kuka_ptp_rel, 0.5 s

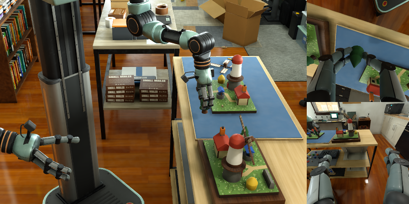R joints -17 40 82 129 -50 -18, 461 -328 189, 65 70 -29, 74 -67 3, 126, tips 0 -75 146, 12 74 147, -12 74 147. L joints -1 4 98 4 -88 -28, 450 259 101, 15 0 -99, -87 48 -13, 22, tips 0 18 145, 12 -21 147, -12 -21 146. Torso joints 945. Base. Camera 1190 -701 862, -62 58 -53, 68 73 0

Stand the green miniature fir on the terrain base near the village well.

R: PTP_REL {A1 0.18, A2 -0.09, A3 -0.16, A4 -0.18, A5 -0.09, A6 0.11}
L: PTP_REL {A1 -11.90, A2 6.71, A3 18.43, A4 3.16, A5 14.25, A6 4.74}
L: GRIP(7.0)
